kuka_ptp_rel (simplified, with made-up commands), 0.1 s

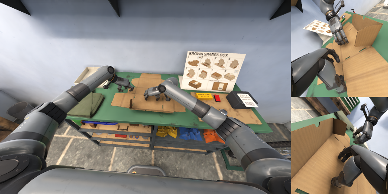R joints 42 31 -49 87 68 -56 -42, 601 -10 19, 19 1 -98, 10 99 3, 64, tips 15 6 123, 27 88 124, 6 86 125, -16 87 121. L joints 43 46 -40 76 92 -62 -60, 646 194 48, 12 -4 -99, -21 97 -7, 28, tips 17 -16 108, 27 -77 109, 6 -44 75, -13 -40 67. Torso joints 717. Base. Head 4 50. Camera 122 6 608, 64 5 -76, 7 -100 0

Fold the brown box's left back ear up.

R: GRIP(61.7)
L: PTP_REL {A1 1.04, A2 -2.23, A3 0.31, A4 -3.91, A5 -0.33, A6 1.89, A7 -2.11}
L: GRIP(27.6)
